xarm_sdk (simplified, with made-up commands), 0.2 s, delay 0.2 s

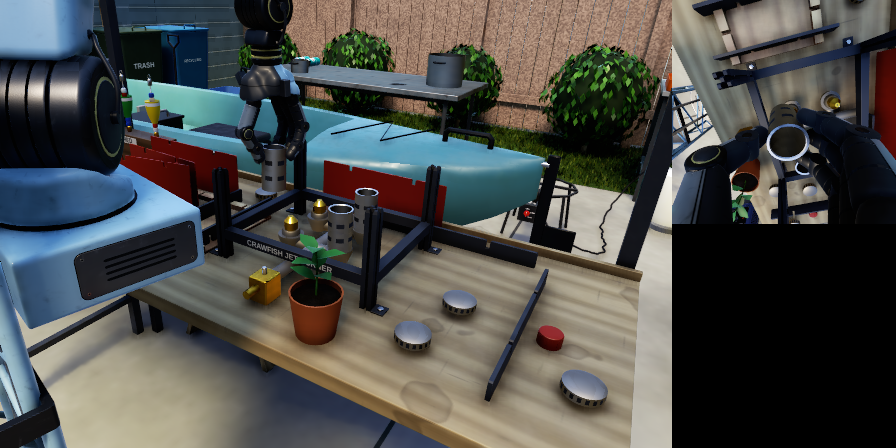R 512 174 252, 3 0 -100, 100 -5 3, 47, tips 0 -32 175, 30 24 176, 0 38 179, -30 25 176. Base. Camera -96 -614 544, 65 63 -42, 71 -71 3
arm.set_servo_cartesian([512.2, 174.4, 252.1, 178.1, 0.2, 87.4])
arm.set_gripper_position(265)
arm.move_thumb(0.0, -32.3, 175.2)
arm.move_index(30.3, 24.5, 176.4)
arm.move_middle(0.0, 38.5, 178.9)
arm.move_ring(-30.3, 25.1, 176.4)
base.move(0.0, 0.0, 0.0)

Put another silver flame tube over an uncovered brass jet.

arm.set_servo_cartesian([537.2, 150.6, 200.8, 177.6, 0.1, 87.4])
arm.set_gripper_position(184)
arm.move_thumb(0.0, -21.0, 172.2)
arm.move_index(30.3, 25.2, 176.5)
arm.move_middle(0.0, 20.5, 174.9)
arm.move_ring(-30.3, 24.5, 176.3)
